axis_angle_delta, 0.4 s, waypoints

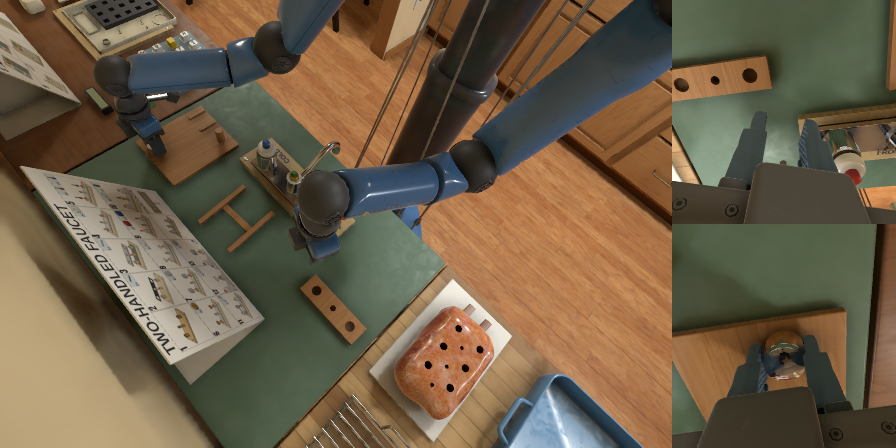R 433 -569 913, 0 0 -100, -23 -97 0, 35. L 489 -72 1037, 0 0 -100, -55 -83 0, 32. Base. Camera 715 16 1702, -41 -10 -91, -51 85 13

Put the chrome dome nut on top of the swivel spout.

right position: -0.2 0.6 1.9; rotation: 0.00 0.00 1.00 3.2; gripper: 2.5
left position: 0.0 0.0 0.0
base: 0.0 0.0 0.0
